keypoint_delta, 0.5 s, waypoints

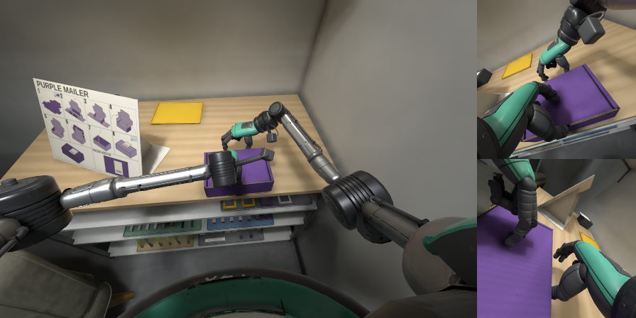R -9 527 464, -21 98 -4, -97 -21 13, 61, tips 17 9 124, 24 85 125, 6 85 126, -10 40 66, -21 39 59. L -2 488 322, 20 98 3, 23 -2 -97, 56, tips 15 -11 124, 24 -83 126, 6 -81 125, -10 -40 66, -22 -39 60. Base. Head -7 50. Camera 575, 0 78 62, 100 0 0

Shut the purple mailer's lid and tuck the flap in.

R498487514505501500496499501t498499500i500500500m500500500r500500500l500500500 L500487500501500495499501504t500500500i499501500m501500500r500500499l500500500 B500500500 E500500
